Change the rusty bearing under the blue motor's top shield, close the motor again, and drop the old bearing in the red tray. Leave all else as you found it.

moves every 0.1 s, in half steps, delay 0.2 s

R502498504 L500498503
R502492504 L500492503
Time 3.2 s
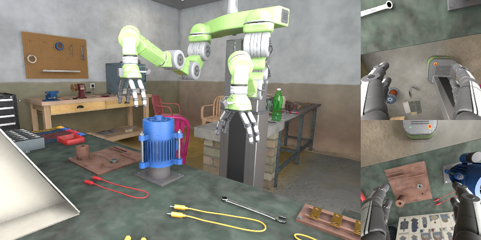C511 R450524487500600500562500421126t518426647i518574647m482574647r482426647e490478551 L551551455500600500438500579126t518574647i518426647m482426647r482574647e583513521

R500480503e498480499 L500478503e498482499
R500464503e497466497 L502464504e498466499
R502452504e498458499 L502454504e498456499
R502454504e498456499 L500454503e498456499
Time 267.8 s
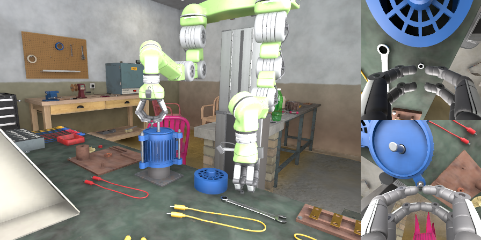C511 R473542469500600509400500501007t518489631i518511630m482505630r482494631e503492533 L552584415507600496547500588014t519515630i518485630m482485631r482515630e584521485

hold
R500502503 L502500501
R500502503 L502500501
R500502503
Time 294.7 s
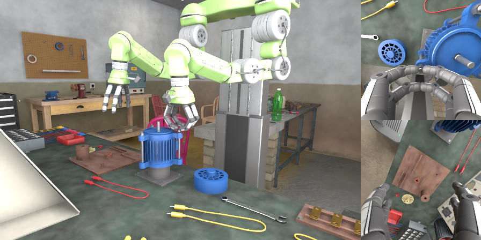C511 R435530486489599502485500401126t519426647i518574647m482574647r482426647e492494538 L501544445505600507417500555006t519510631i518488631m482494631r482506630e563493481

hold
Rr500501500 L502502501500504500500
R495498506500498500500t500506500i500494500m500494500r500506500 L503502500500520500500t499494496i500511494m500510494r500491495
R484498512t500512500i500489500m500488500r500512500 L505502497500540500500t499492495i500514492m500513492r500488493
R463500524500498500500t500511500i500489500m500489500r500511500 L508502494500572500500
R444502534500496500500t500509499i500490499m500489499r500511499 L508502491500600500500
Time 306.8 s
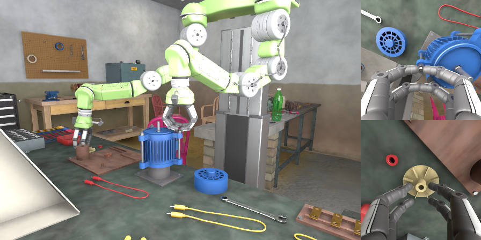C511 R383581518486599499506500400032t519476647i518523647m482524647r482476647e463504544 L501544446503600508406500533006t519511631i518489631m482494629r482505629e561505480

L503500500
hold
hold
Rt500505500i500495500m500495500r500505500 Lt500493496i501511494m500508496r500492496
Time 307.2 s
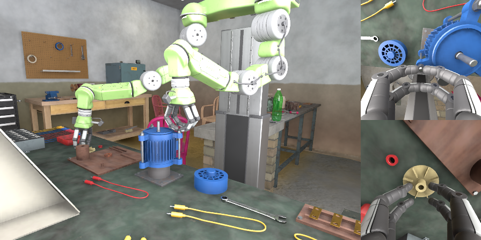C511 R383581518486599499506500400032t519476647i518523647m482524647r482476647e463504544 L502544445505600507419500559006t519511631i518489631m482494629r482505629e561504480

L502500501500498500500t500499500i500501500m500501500r500499500
Rt500505500i500494500m500495500r500505500 L502502501500492500500t500501500i500499500m500499500r500501500
Rt500505500i500494500m500495500r500505500 L499502502502480501500t500502500i500498500m500499500r500502500
Rt500505500i500494500m500495500r500505500 L495500503500444500500t500503500i500497500m500498499r500502499
Rt500505500i500494500m500495500r500505500 L490500505500404500500t500504500i500497500m500498499r500502499
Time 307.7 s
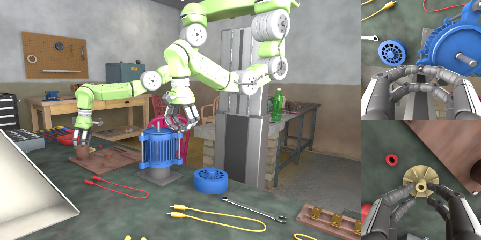C511 R383581518486599499506500400022t519481647i518519647m482520647r482481647e463504544 L501544446505600507418500557006t519511631i518488632m482493630r482506630e561504480

Rt500499500i500500499m500495500r500505500 L489500504500388500500i500496500m500494500r500506500
Rm500495500r500505500 L489498501500386500500i500498499m500494501r500506501
Rm500495500r500505500 L487496497500384500500r500506501
Rm500495500r500505500 L487498494500384500500i500501499m500497501r500503501
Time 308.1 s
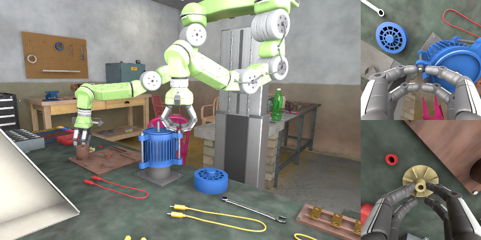C511 R383581518486599499506500400018t519483647i518517648m482514647r482486647e463504544 L499545446500600509400500500014t519515631i518485631m482491629r482509629e562502480

Rm500495500r500505500 L491500489499386502500r500502501
Rm500495500r500506500 L493500486499386502500
Rt500509497i500489496m500490495r500510495 L496498486500386500500
Rt500524489i500468484m500470481r500530481 L499498486500384500500
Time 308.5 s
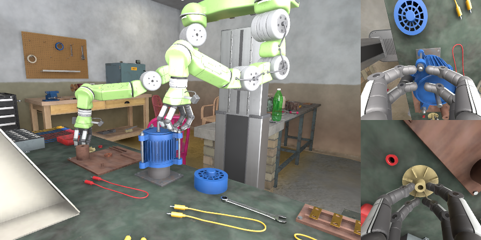C511 R383581518486599499506500400020t519481647i518517646m482509647r482492647e463504544 L495544445494600506436500423015t519516631i518485631m482486630r482514630e563499481

Rt500536478i500453467m500456462r500543462 L503498484500384500500
Rt500538475i500451461m500454457r500546457 L507500485500386500500
Rm500455458r500545458 L510498485499386502500
Rm500455459r500545459 L513498488499386502500e497500500
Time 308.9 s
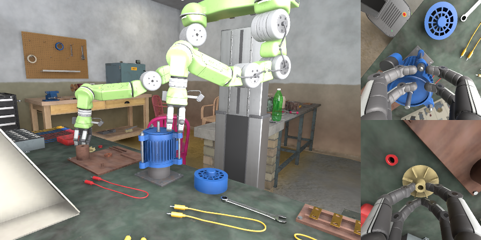C511 R383581518486599499506500400014t519484646i518515646m482505645r482495645e463504544 L494544441492600499517500402015t519516631i518485630m482486630r482515630e564496482

Rt500536477 L516500490500384500500e496504499
L518498492500384500500e494502498
L517498496500384500500e494498498
L518500500500384500500e494498498
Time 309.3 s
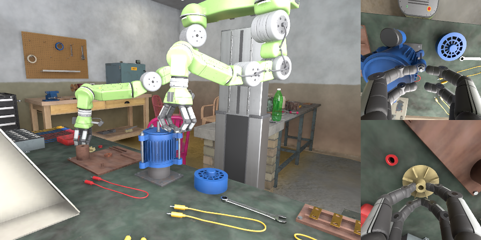C511 R383581518486599499506500400014t519485645i518515645m482505645r482496645e463505544 L497545438496600493586500449015t519516631i518485630m482486630r482515630e565495482

L520498504500386500500e494498498
L520500507500384500500e495498496
Re497500497 L516500509500384500500e495490496
L514498512500384500500e495492496
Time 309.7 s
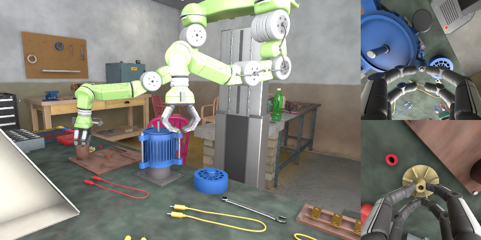C511 R383581518486599499506500400014t519485645i518515645m482505645r482496645e463504544 L500544438503600492594500533015t519516631i518485630m482486631r482515630e564495482

L512498513500384500500e495496496
L508498515500384500500e495496496
Re497498497 L504498517500384500500e497492497
L501500517500384500500e497496497
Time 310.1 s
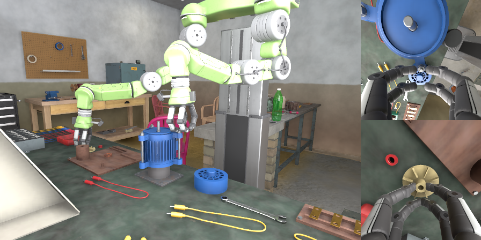C511 R383581518486599499506500400014t519485645i518515645m482505645r482496645e463505544 L503544440508600497536500593015t519516631i518485630m482486631r482515630e563494482

L500500516500384500500e500498497
Re497498497 L495498515500390500500e501488498
Re497500497 L495500512500412500500e501488498
L498500506500438500500e498502499
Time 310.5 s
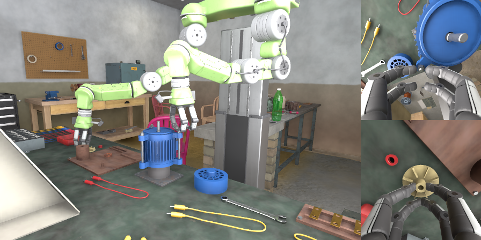C511 R383581518486599499506500400014t519485645i518515645m482505645r482496645e463505544 L503544444508600504452500588015t519516631i518485630m482486631r482515630e563493481

L500498503500468500500
L502498501500490500500
hold
hold
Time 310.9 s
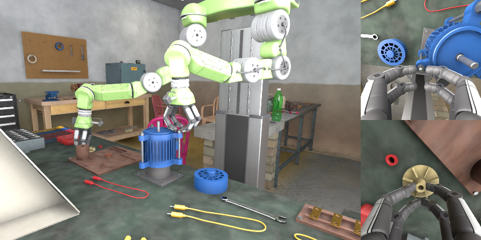C511 R383581518486599499506500400014t519485645i518515645m482505645r482496645e464506544 L501544446505600507416500555015t519516631i518485630m482486631r482515630e564492481

Lt500496499i500503500m500503500r500497500
Lt500494499i500505500m500505500r500495500
hold
Lt500496500i500505500m500505500r500495500
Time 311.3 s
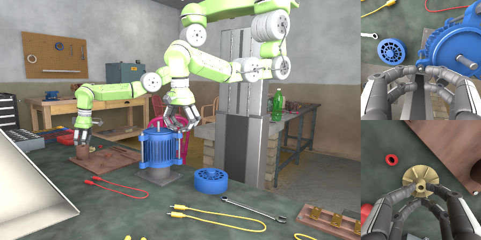C511 R383581518486599499506500400014t519485645i518515645m482505645r482496645e464505544 L501544446505600507416500554012t519514631i518486630m482487631r482514631e564492481

L503498500499504502500t500502500i500500499m500505500r500495500
L504500498500508500500m500505500r500495500
L506500500502522501500t500500499i500502499m500501500r500499500
L508498497502542501500t500495498i500507497m500504497r500496497
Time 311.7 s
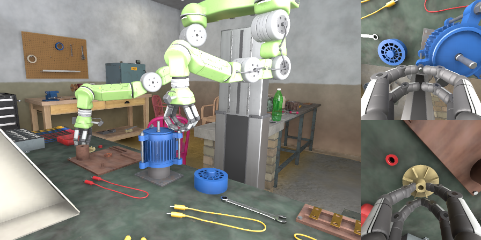C511 R383581518486599499506500400014t519485645i518515645m482505645r482496645e464505544 L501544446505600507417500556007t519511631i518488631m482492631r482508631e564492482

Re497490497 L509500492500574500500i500508497m500505496r500495496
L510500488500600500500t500495498i500509496m500506496r500494496
L509500487500612500500t500494497i500510495m500506496r500494496
L506500484500614500500t500493496m500507496r500493496
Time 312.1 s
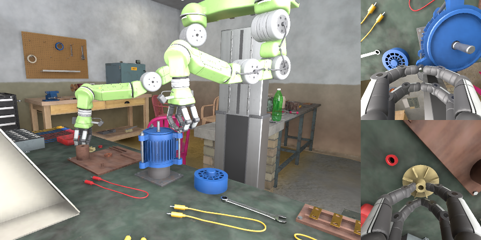C511 R383581518486599499506500400014t519485645i518515645m482505645r482496645e463505544 L503544444508600505447500585006t519511631i518489631m482494629r482506629e563493481

L503500484500616500500i500511494m500508496r500492496
L500500484500616500500t500492495i500512493m500509495r500492495
L495500485500614500500
Rt499535477i501451461 L493500486500614500500t500491495i500514492m500510494r500490494e495522496
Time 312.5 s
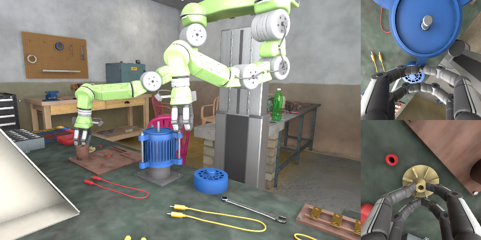C511 R383581518486599499506500400014t519485645i518515645m482505645r482496645e463504544 L503544441508600498531500595006t519511631i518489631m482494629r482506629e563498481

L491500489499614502500e500514500
Re497494497 L488500492500614500500t500490494i500515491m500511493r500488493e497518497
Re496488499 L487500494500616500500t499489493i500516490m500512492r500488492e494528495
L486500498500616500500
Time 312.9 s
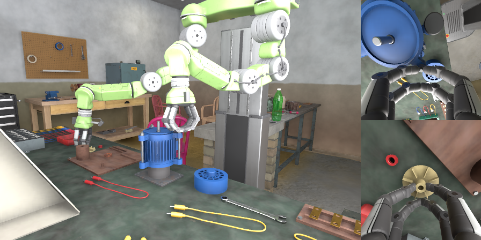C511 R383581518486599499506500400014t518485645i518515645m482505645r482496645e464505544 L501544438503600492592500539006t519511631i518489631m482494629r482506629e562503481

L486500501500614500500t500488492i500517489m500514491r500486491
L486500504500614500500
L488498508502614501500t500487492i500519488m500515490r500485490
L491500511502614501500
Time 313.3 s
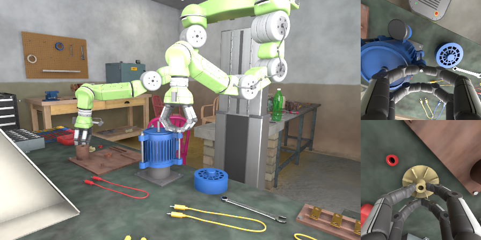C511 R383581518486599499506500400014t518485645i518515645m482505645r482496645e463504544 L497544438497600492589499455006t518511631i518489631m482494629r482506629e561508481

L494500513502616501500e500502497
L495500515500616500500e500494497
Re498504499 L500500516499614502500e501488498
Re500510500 L502500515500614503500e503484500
